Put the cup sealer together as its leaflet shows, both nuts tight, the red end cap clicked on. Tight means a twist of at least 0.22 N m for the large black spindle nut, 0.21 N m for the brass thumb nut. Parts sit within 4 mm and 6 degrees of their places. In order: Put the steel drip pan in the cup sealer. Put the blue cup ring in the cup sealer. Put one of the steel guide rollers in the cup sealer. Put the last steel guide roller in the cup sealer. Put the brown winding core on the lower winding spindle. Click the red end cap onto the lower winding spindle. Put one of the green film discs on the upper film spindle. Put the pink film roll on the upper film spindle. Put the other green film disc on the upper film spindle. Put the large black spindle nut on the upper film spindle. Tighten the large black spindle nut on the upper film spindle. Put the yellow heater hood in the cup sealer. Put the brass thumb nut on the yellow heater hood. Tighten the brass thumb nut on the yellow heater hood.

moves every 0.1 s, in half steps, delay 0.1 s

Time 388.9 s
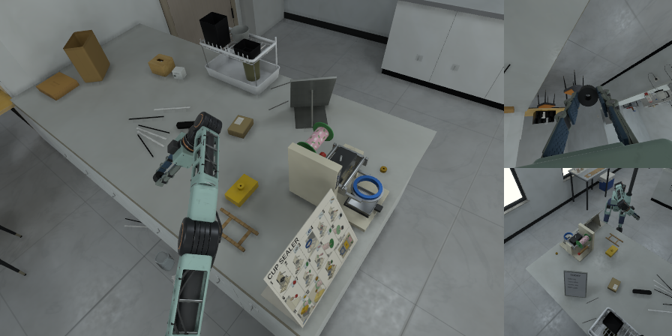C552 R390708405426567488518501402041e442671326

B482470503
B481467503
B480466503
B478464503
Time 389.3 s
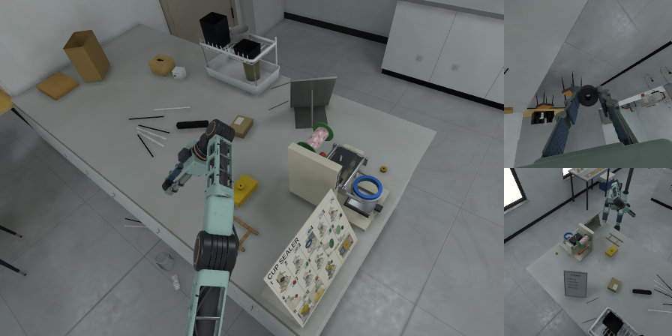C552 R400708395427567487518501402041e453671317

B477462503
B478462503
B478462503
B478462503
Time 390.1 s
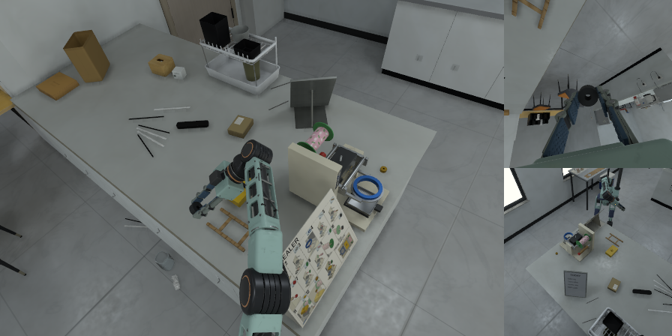C552 R427708371427567486520501402041e481671293

B481468503
B483471503
B485474503
B486477502
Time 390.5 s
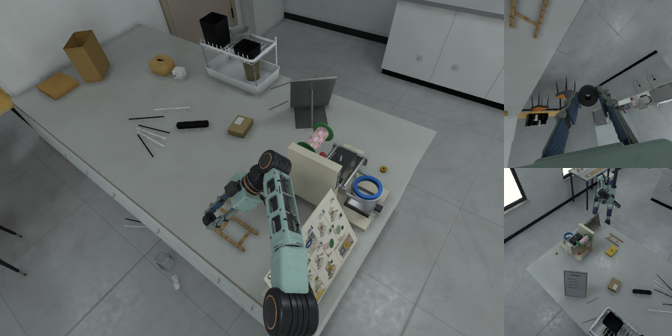C552 R438708361427567485521501402041e493671283

B488480501
B490484501
B493488501
B495491501
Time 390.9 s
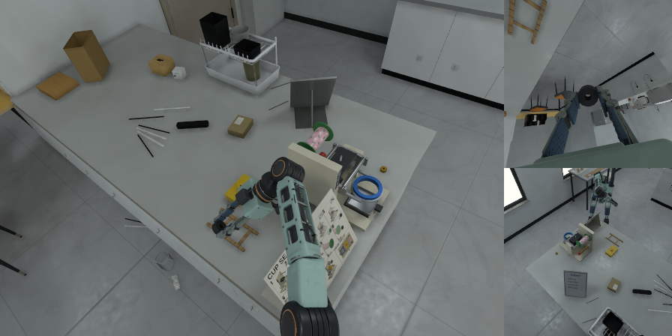C552 R446708354427567485522501402041e501671277

B497495501
B499498500
B501497500
B502493500
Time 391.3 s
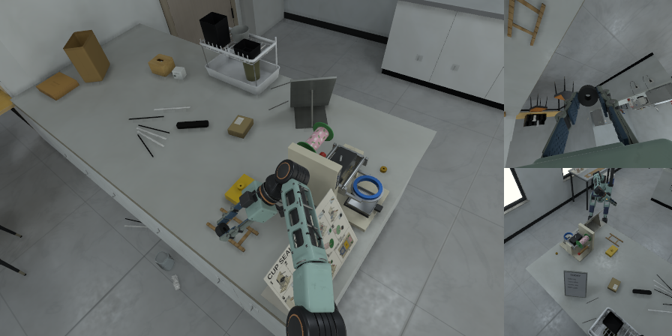C552 R448708352427567485522501402041e503671275

B503488500
B504483500
B504480500
B505477500
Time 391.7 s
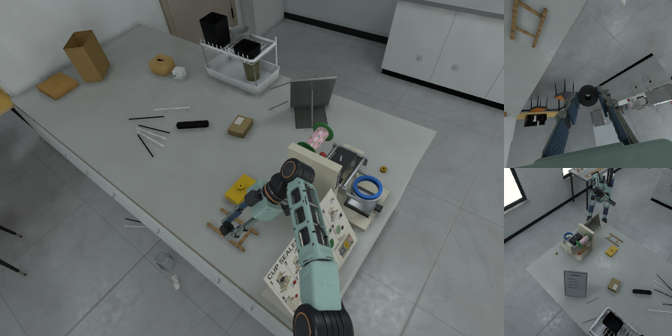C552 R453708353427567485522501402041e508671276

B506474500
B507470500
B508467500
B509466500
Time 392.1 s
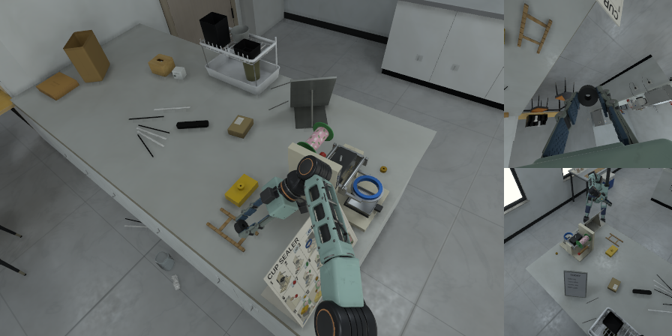C552 R464708354427567485522501402041e520671277

B509465501
B509463501
B509463500
B509463500
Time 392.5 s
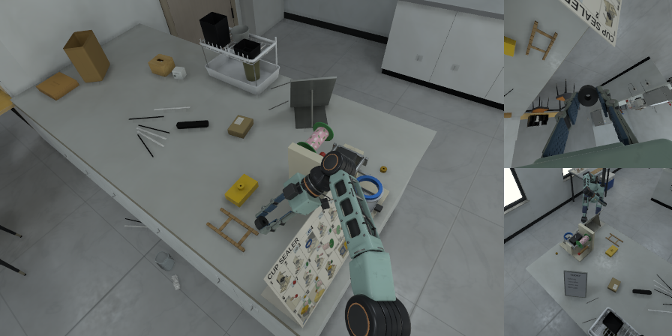C552 R480708356427567484522501402041e536671280

B509463500
B508464500
B508465500
B508467500
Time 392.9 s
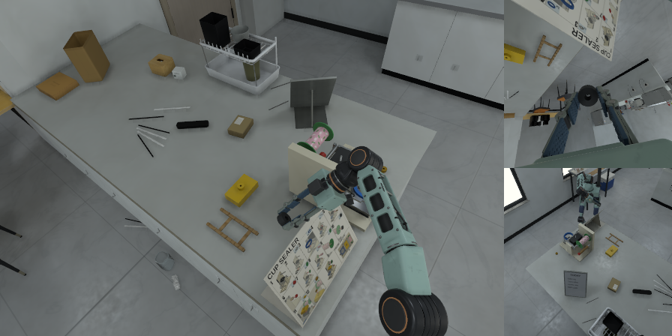C552 R497708358427567484522501402041e552671282

B508469500
B507472500
B506475500
B505478500
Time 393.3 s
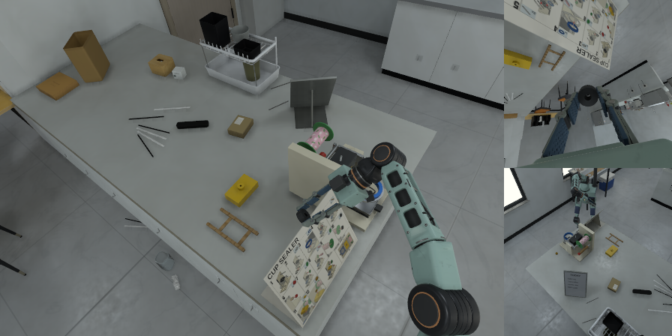C552 R511708360427567484522501402041e566671283

B504482500
B503486500
B502491500
B502495501
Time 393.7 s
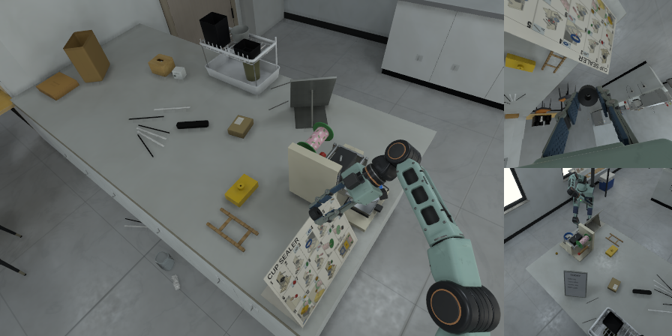C552 R520708361427566484522501402041e575671284

hold
B503498500
B507495500
B513492500
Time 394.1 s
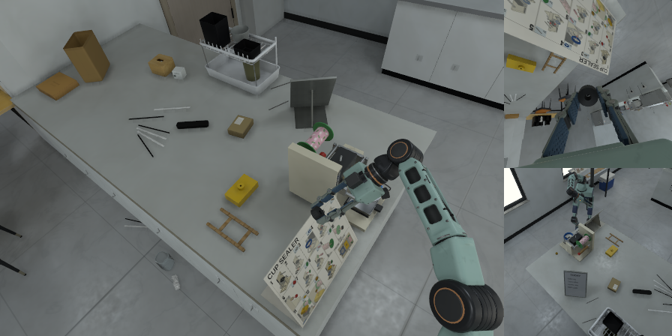C552 R521708361427567484522501402041e576671285

B518490501
B522487501
B525485501
B530482501
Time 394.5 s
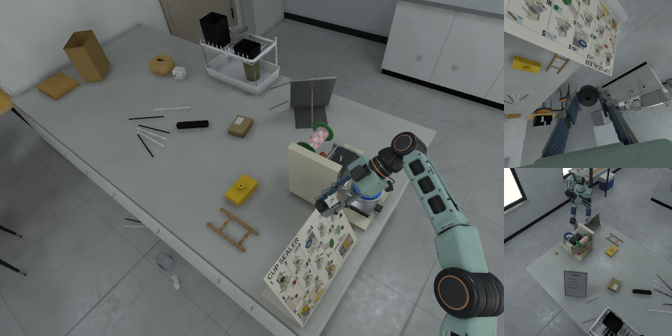C552 R525708368427567484522501403041e581671292

B534480501
B538478501
B541476502
B544475502
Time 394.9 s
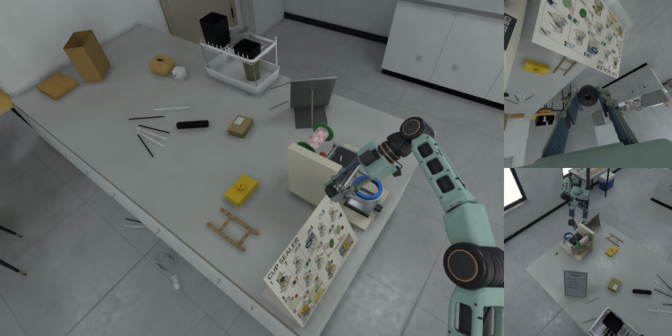C552 R535708382427567484523501403041e591671306

B548473502
B551471502
B554468502
B556467502
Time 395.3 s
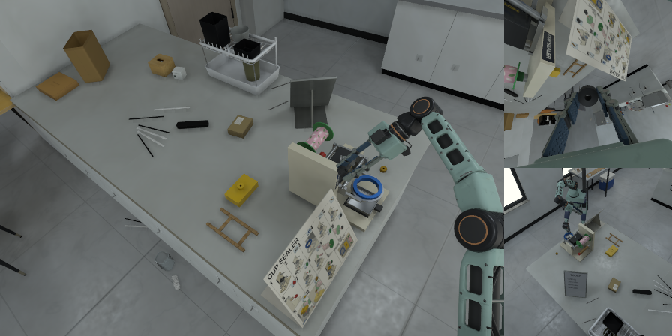C552 R548708401427567484523501403041e604671325

B557467502
B559466502
B561464502
B563463503
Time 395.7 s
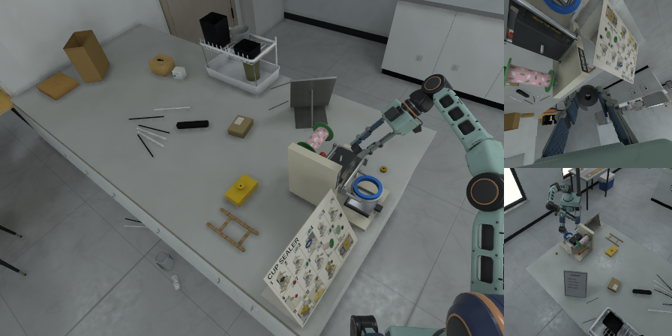C552 R564708424427567483524501403041e621671349

B564463503
B563464502
B563463502
B563463503
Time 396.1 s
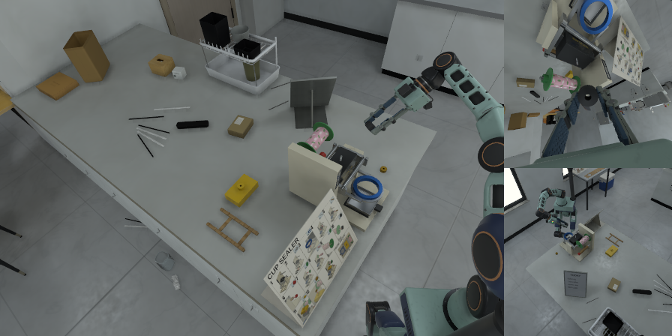C552 R580708447427567483525501403041e639671376

B564463503
B562464502
B560465502
B560466502
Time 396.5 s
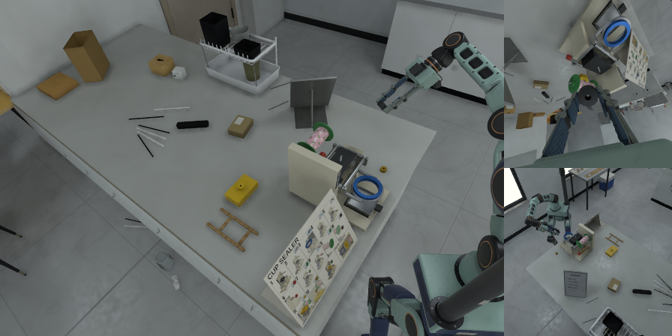C552 R599708477428567482525501403041e657671402

B558467502
B556468502
B553469503
B550470502
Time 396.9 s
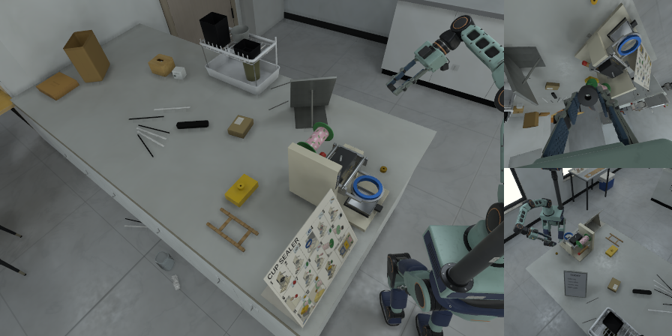C552 R613708498428567481526501403041e673671426

B547472502
B544475502
B541477502
B537478501
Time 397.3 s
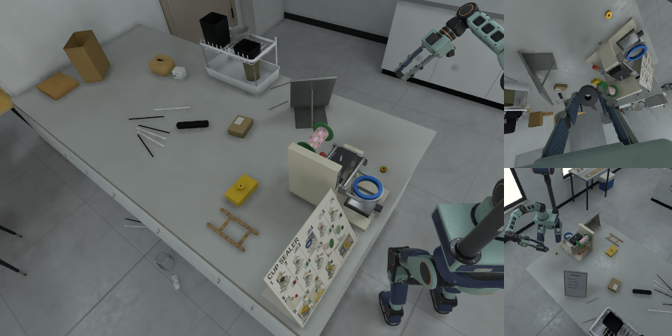C552 R628708521428567481527501404041e686671447

B533480501
B530483501
B526486501
B521488501
